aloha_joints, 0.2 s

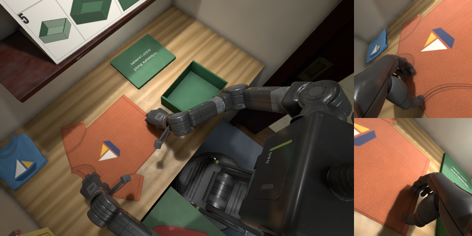R joints 34 16 -55 104 2 -93 65, 459 -53 22, 0 0 -100, 98 -19 0, 57, tips 15 11 125, 21 83 126, 4 83 125, -13 83 121, -27 86 110. L joints 22 21 -9 94 26 -75 -3, 529 258 22, 0 0 -100, -98 22 0, 57, tips 15 -11 124, 21 -82 125, 4 -83 125, -12 -83 121, -28 -85 109. Torso joints 322. Base. Camera 296 172 857, 11 -34 -93, -89 -45 6
[0.390, 0.366, -0.150, 1.644, 0.454, -1.304, -0.044, 0.59, 0.015, -0.011, 0.124, 0.021, -0.082, 0.125, 0.004, -0.083, 0.125, -0.012, -0.083, 0.121, -0.028, -0.085, 0.109, 0.590, 0.281, -0.958, 1.811, 0.039, -1.631, 1.129, 0.59, 0.015, 0.011, 0.125, 0.021, 0.083, 0.126, 0.004, 0.083, 0.125, -0.013, 0.083, 0.121, -0.027, 0.086, 0.110, 0.322, 0.000, 0.000, 0.000]

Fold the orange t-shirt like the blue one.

[0.387, 0.366, -0.149, 1.644, 0.453, -1.301, -0.044, 0.59, 0.015, -0.011, 0.124, 0.021, -0.083, 0.125, 0.004, -0.083, 0.125, -0.012, -0.083, 0.121, -0.028, -0.085, 0.109, 0.588, 0.283, -0.959, 1.809, 0.037, -1.627, 1.130, 0.60, 0.015, 0.010, 0.125, 0.021, 0.083, 0.126, 0.004, 0.082, 0.125, -0.012, 0.083, 0.121, -0.027, 0.085, 0.110, 0.322, 0.000, 0.000, 0.000]
